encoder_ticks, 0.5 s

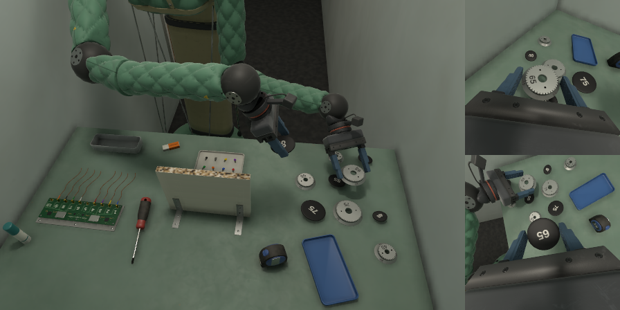R joints 57 -16 -74 74 60 -73 162, 600 534 242, -8 51 -86, 99 15 0, 64. L joints 0 -3 56 111 28 -53 145, 522 745 79, 76 44 -48, 48 -88 -4, 76. Torso joints 856. Camera 1135 583 843, -59 -21 -78, -28 96 -5
2696,1864,1211,2893,2736,1214,3891,64,2050,2010,2689,3309,2364,1442,3696,76,856

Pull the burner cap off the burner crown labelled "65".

2696,1865,1212,2895,2736,1214,3892,54,2108,2010,2761,3213,2282,1529,3750,66,856
